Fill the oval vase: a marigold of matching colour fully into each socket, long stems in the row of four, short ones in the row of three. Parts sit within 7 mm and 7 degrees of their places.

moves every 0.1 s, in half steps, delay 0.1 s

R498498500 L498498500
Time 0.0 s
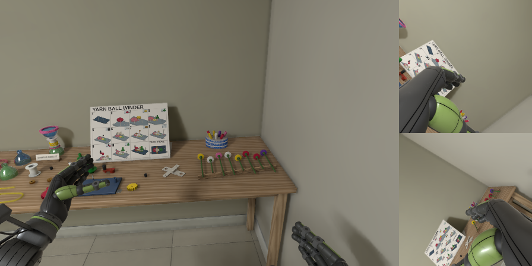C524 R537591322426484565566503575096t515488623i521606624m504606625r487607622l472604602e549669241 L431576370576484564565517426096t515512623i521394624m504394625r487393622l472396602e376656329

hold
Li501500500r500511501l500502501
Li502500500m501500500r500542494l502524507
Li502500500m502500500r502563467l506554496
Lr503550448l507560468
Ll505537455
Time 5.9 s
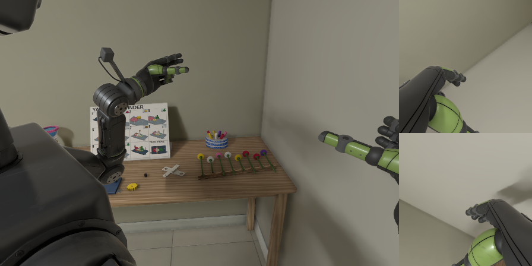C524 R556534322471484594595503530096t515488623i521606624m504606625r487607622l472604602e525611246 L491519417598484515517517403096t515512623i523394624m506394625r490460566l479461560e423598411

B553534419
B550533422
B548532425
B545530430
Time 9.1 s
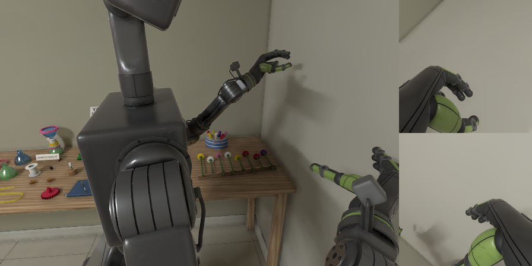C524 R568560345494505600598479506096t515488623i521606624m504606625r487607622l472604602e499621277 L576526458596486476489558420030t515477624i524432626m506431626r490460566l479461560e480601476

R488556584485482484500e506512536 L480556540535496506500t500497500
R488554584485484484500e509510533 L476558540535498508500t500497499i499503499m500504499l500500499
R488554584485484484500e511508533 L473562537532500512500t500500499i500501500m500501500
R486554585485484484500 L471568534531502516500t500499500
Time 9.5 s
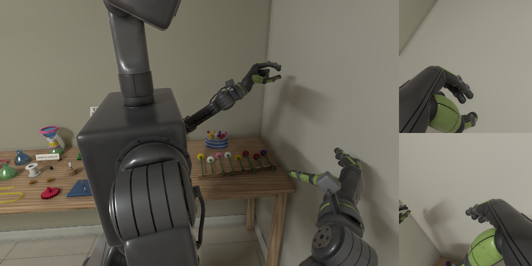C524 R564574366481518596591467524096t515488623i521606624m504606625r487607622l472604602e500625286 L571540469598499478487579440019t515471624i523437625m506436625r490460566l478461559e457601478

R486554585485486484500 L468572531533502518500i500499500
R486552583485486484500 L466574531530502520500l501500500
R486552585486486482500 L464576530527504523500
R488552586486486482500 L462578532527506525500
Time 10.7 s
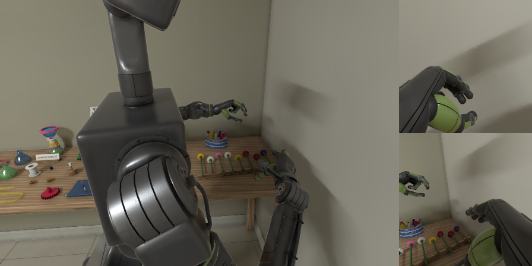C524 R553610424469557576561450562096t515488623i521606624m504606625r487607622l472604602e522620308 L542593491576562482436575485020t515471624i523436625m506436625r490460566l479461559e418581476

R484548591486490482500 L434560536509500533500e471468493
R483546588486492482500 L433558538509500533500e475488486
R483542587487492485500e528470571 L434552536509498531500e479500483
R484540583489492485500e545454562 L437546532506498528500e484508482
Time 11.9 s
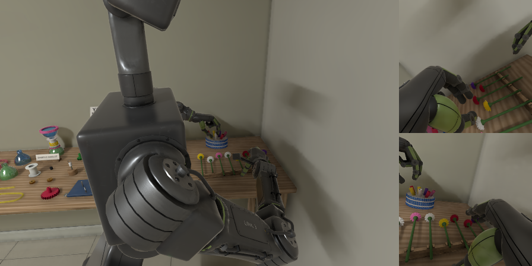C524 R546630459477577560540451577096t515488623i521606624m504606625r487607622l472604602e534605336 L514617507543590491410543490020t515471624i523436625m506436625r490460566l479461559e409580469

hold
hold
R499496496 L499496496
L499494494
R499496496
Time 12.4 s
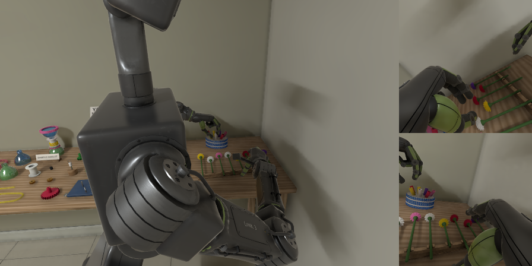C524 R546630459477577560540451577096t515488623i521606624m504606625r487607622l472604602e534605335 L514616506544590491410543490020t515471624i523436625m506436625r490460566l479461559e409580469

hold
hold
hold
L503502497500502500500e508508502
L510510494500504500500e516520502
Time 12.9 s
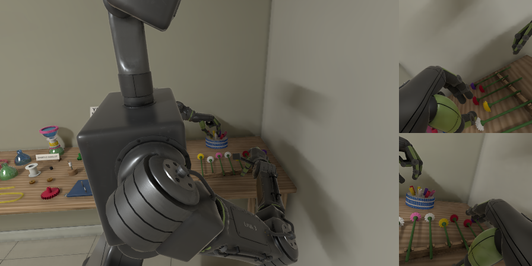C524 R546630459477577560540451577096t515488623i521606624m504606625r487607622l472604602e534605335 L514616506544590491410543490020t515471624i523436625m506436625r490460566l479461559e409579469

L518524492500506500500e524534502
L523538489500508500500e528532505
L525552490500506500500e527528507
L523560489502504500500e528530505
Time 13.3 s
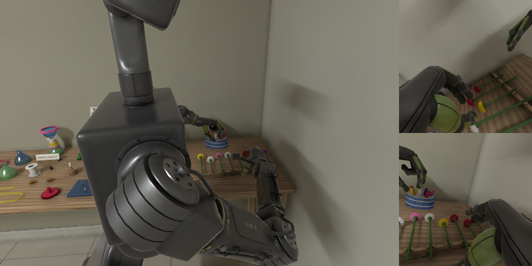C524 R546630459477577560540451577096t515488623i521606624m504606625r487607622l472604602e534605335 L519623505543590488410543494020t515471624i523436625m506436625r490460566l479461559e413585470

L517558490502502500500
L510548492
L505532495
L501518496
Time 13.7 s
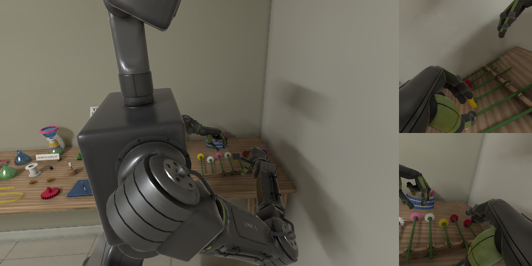C524 R546630459477577560540451577096t515488623i521606624m504606625r487607622l472604602e534605335 L522635503542590488409542496020t515471624i523436625m506436625r490460566l479461559e418591470

L499506498
L499500498
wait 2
L497508497t500498500i500501500m500501500
L493522494t500497499m500502499r500499498l500500499
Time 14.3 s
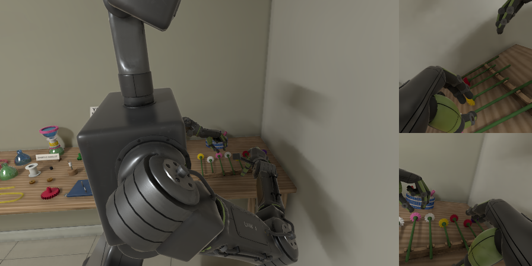C524 R546630459477577560540451577096t515488623i521606624m504606625r487607622l472604602e534605335 L522637503543590488410542496020t515471624i523436625m506436625r490460566l479461559e419592469

L490538489t500499500m500501500r500499500l500500501
L491550487t500498500i500501500m500502500r500500499l500500499
L493550488r500500498l500500498
L498542489i500502500r500500501l500500501
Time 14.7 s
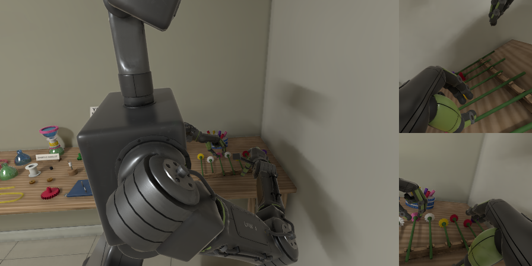C524 R546630459477577560540451577096t515488623i521606624m504606625r487607622l472604602e534605335 L521647501543590488410542496016t515468624i523437625m506438625r490460565l479461559e420598465

L502528492t500498500m500501500r500500501l500500501
L503514497t500497500i500504500m501504500r500500502
L503506497500500502500t500496500i500505500m501505500
Lt499496500i500505500m500505500
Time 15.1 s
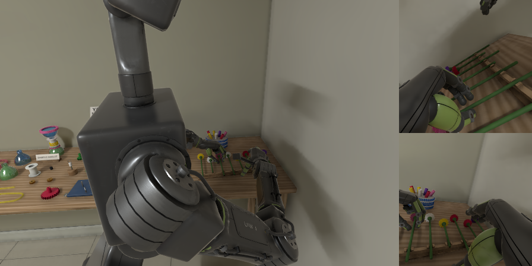C524 R546630459477577560540451577096t515488623i521606624m504606625r487607622l472604602e534605335 L521652501543590488410542496011t516466624i523439625m506440625r490460566l479461559e421600464

Lt499496500i500505500m500505500
Lt500496500i500505500m500505500
Lt500500499i500503500m500501500
Lt500496499i500501499m499502499r500500499l500500499
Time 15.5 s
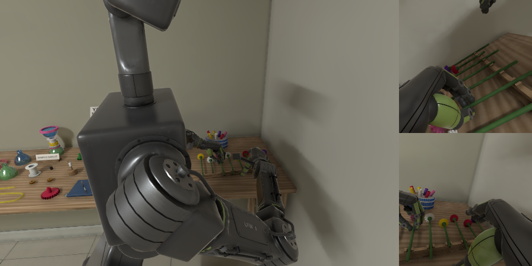C524 R546630459477577560540451577096t515488623i521606624m504606625r487607622l472604602e534605335 L522653500542590488409542496003t515463625i524445626m507445626r490460566l479461559e422600465

Lr500500497l500500498
L500490500
L501478502502504499500m500501499r500500498l500500498
L503464505509510498500
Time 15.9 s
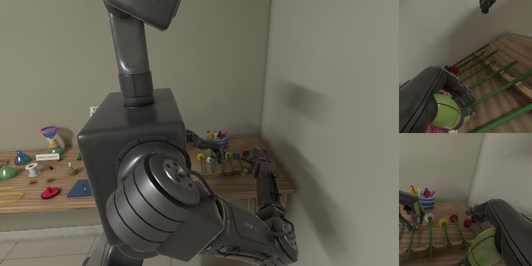C524 R546630459477577560540451577096t515488623i521606624m504606625r487607622l472604602e534605335 L522652501542590488409542496003t515463625i524444625m506445626r490460563l478461557e421599466

L504456507515516499500e506484518
L507450514520522501500e513482524
L512448519525526500500m500502499r500499499
L515450524527528498500
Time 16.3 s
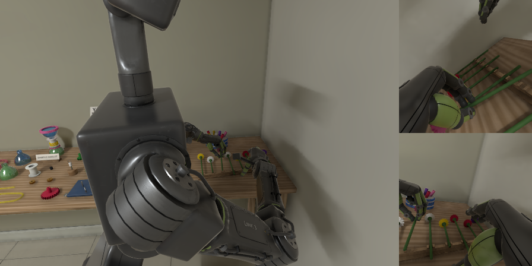C524 R546630459477577560540451577096t515488623i521606624m504606625r487607622l472604602e534605335 L523644503541591492410541510003t515463625i524444625m506444626r490460563l478461556e422596469

L516448528527528498500
L518446535527526498500
L520448538528524496500
L523448541528524496500
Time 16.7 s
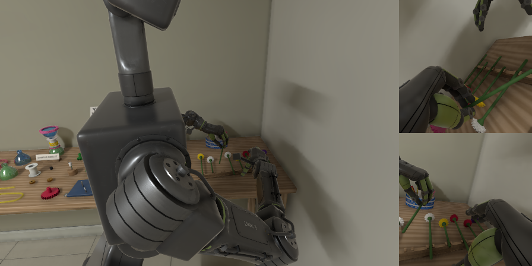C524 R546630459477577560540451577096t515488623i521606624m504606625r487607622l472604602e534605335 L526634510541591502415537536003t515463625i524444625m506444626r490459562l478461556e427591476

L524446545530524495500
L526446547530522495500
L527448550532520495500
L529450550532518493500
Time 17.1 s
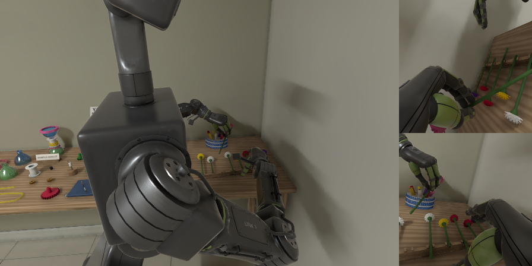C524 R546630459477577560540451577096t515488623i521606624m504606625r487607622l472604602e534605335 L532623521545588515424529558003t515463625i524444625m506444626r490459562l478461556e435585484

L529452550532518493500
L529452552534516494500
L531454553535512492500
L529460550537510492500
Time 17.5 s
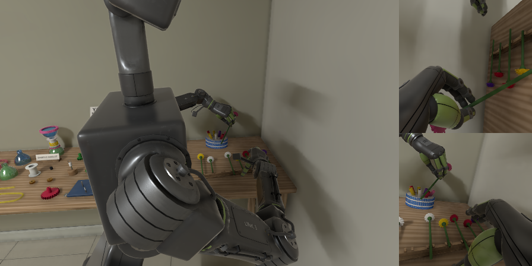C524 R546630459477577560540451577096t515488623i521606624m504606625r487607622l472604602e534605335 L538612533551581529434516573003t515463625i524444625m506444626r490459562l478461556e444577490

L528466546536508494500
L527472543538506495500
L524480539538504495500
L521488534538502497500
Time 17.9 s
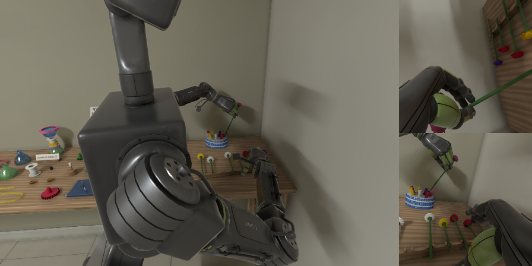C524 R546630459477577560540451577096t515488623i521606624m504606625r487607622l472604602e534605335 L545605545557568546439497579003t515463625i524444625m506444626r490459562l478461556e451572493

L519498531538498497500
L514506526533496498500
L510514519525496500500
L507512512516498500500
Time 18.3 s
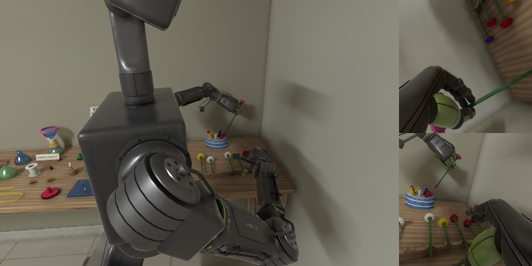C524 R546630459477577560540451577096t515488623i521606624m504606625r487607622l472604602e534605335 L549605554557553563438477575003t515463625i524444625m506444626r490459562l478461556e453572493

L502512507510498500500
hold
hold
hold
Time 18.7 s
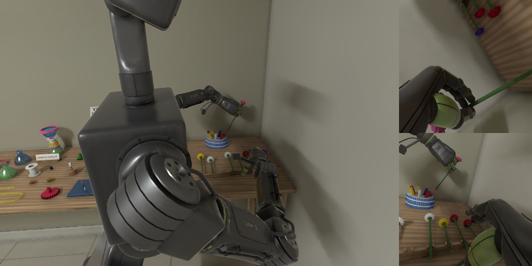C524 R546630459477577560540451577096t515488623i521606624m504606625r487607622l472604602e534605335 L551607557556547568438470572003t515463625i524444625m506444626r490459562l478461556e454573493

hold
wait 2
L495496497e503510497
hold
hold
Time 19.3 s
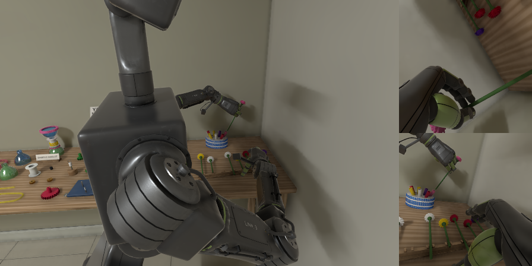C524 R546630459477577560540451577096t515488623i521606624m504606625r487607622l472604602e534605335 L550607556556548568437471572003t515463625i524444625m506444626r490459562l478461556e454574492

hold
L497498497502502500500
L496500499504502501500
L496500499
L494500499
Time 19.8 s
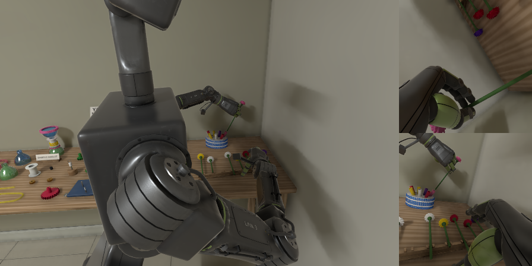C524 R546630459477577560540451577096t515488623i521606624m504606625r487607622l472604602e534605335 L550608557556547568438469572003t515463625i524444625m506444626r490459562l478461556e454575492

L492502498502500500500
L493506496
L493506496
L493504496
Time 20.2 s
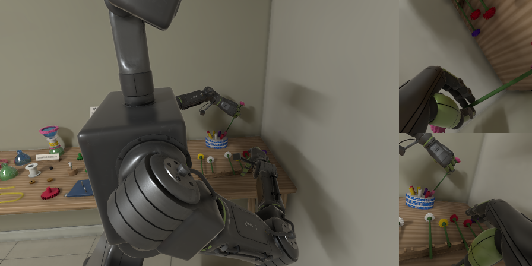C524 R546630459477577560540451577096t515488623i521606624m504606625r487607622l472604602e534605335 L549609557556546568438468572003t515463625i524444625m506444626r490459562l478461556e454575492

L495500497
L497498495
hold
hold
L493504496
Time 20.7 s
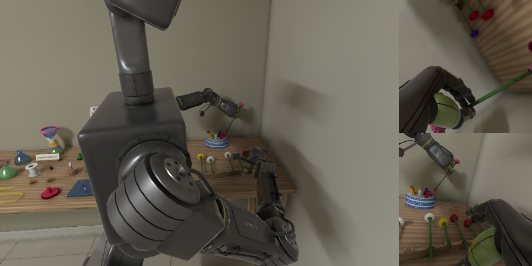C524 R546630459477577560540451577096t515488623i521606624m504606625r487607622l472604602e534605335 L549610557556547568438468572003t515463625i524444625m506444626r490459562l478461556e453576492

L487514495t501497499
L484520496
L486520497t500498499
L488516497m500501499r500500501
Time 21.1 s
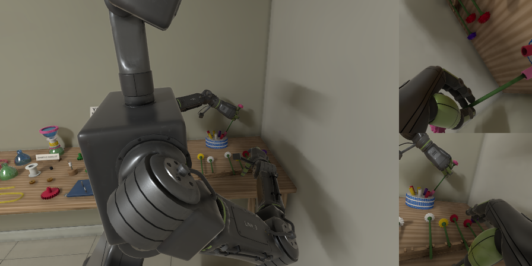C524 R546630459477577560540451577096t515488623i521606624m504606625r487607622l472604602e534605335 L547613557556547568439468572004t515463625i524444625m506444626r490459562l478461556e452577491

L491510496
L493504496t500499500i500501500m500501500r499500500
L495500497t500501500i500499500m500499500r500500499
L497498497t500503500i500496500m500497500
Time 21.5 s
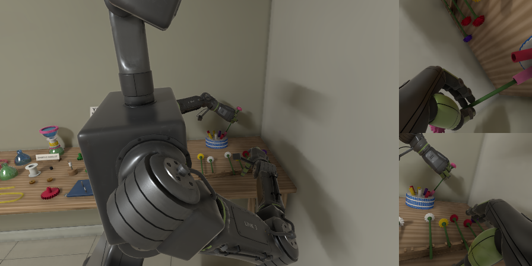C524 R546630459477577560540451577096t515488623i521606624m504606625r487607622l472604602e534605335 L545616556556547568438468572004t515463624i524444625m506444625r490459563l478461556e451579490

Lt500505500i500494500m500494500
Lt500507500i500493500m500492500r500500502l500500502
Lt500505500i500495500
Lm500497500
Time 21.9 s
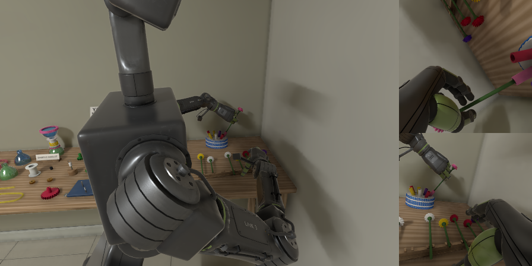C524 R546630459477577560540451577096t515488623i521606624m504606625r487607622l472604602e534605335 L545617557556547568438468572015t515468625i524439625m506438625r490459562l478461557e451579490

L497496495r500500502l501500502
L493494488
L486490480499500498500r500501501
L483486469493496496500r500501501
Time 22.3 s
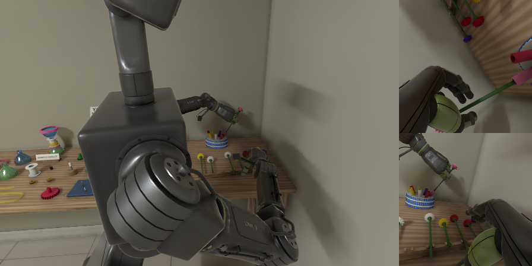C524 R546630459477577560540451577096t515488623i521606624m504606625r487607622l472604602e534605335 L545616556556546568438468572020t515471624i524436625m506435625r490459565l479461559e450579490

L483484459485494494500
L488486456477492492500
L494490455471488491500
L504494458469486491500
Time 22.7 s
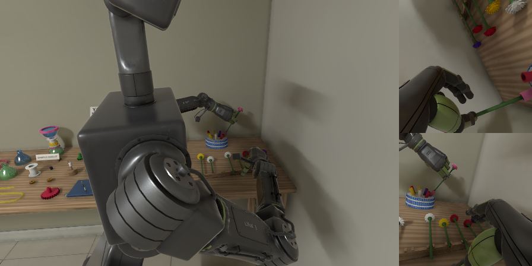C524 R546630459477577560540451577096t515488623i521606624m504606625r487607622l472604602e534605335 L542614548556551565434479572020t515471625i524436625m506435625r490460566l479461560e443579489

L514500460467488490500
L520502460467488490500
L527504457467488492500
L533508458466488494500
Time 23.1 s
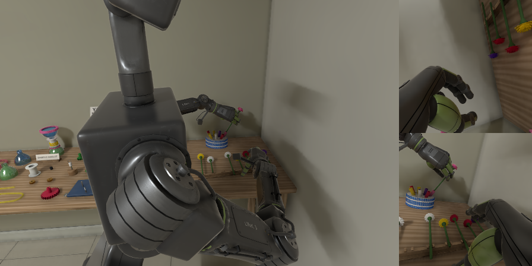C524 R546630459477577560540451577096t515488623i521606624m504606625r487607622l472604602e534605335 L545615540554562557427501568020t515471625i524436625m506435625r490460566l479461560e441580488

L537510457466488494500
L541512458466488494500
L543514457464490496500
L545516457464490496500
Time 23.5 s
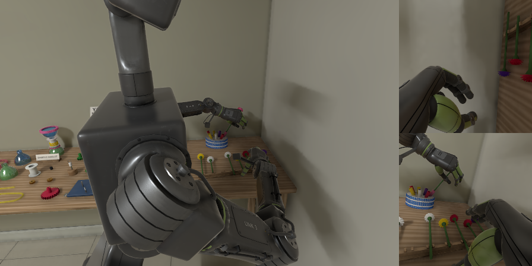C524 R546630459477577560540451577096t515488623i521606624m504606625r487607622l472604602e534605335 L555619530552574543421523557020t515471625i524436625m506435625r490460566l479461560e447581489

L547518458466488498500
L549520458467488500500
L549520460467488500500
L549522460465488500500e546534486
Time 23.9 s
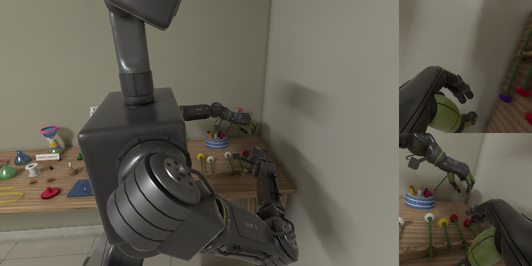C524 R546630459477577560540451577096t515488623i521606624m504606625r487607622l472604602e534605335 L564623522550581529417536544020t515471625i524436625m506435625r490460566l479461560e453583489

L546522462465488500500
L544524463467488502500
L539522466468486505500
L534522469466486506500
